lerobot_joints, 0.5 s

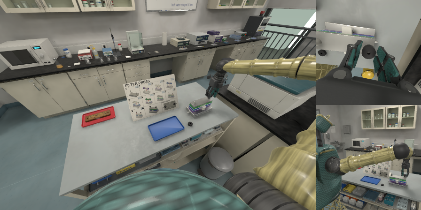R joints 143 65 20 97 -72 -70 -165, 682 -600 152, -1 0 -100, 2 -100 0, 43. Torso joints 684. Base. Head -14 44. Camera 130 -21 686, 70 -17 -70, -24 -97 0
{"j1.pos": 142.6, "j2.pos": 65.2, "j3.pos": 20.4, "j4.pos": 96.7, "j5.pos": -71.5, "j6.pos": -69.5, "j7.pos": -165.3, "grip.pos": 38, "t1.pos": 683.8, "forward.pos": 0.0, "left.pos": 0.0, "turn_left.pos": 0.0, "pan.pos": -13.8, "tilt.pos": 44.0}

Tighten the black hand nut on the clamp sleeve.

{"j1.pos": 145.1, "j2.pos": 61.2, "j3.pos": 14.1, "j4.pos": 96.5, "j5.pos": -67.4, "j6.pos": -65.4, "j7.pos": -111.9, "grip.pos": 22, "t1.pos": 684.7, "forward.pos": 0.0, "left.pos": 0.0, "turn_left.pos": 0.0, "pan.pos": -13.8, "tilt.pos": 44.0}
